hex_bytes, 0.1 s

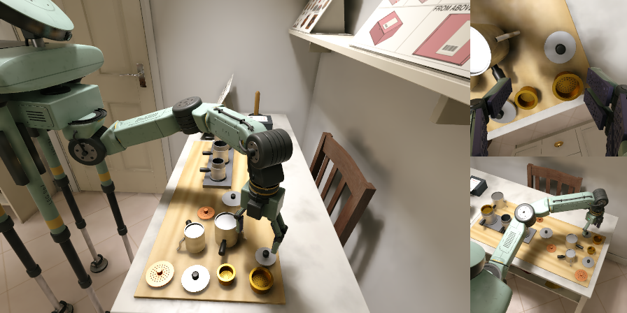R 68 464 395, -1 100 0, 88 1 -48, 87. Base. Camera 584, 1 52 86, 100 -3 0

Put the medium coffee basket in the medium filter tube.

76B87D87D800800800462800800800
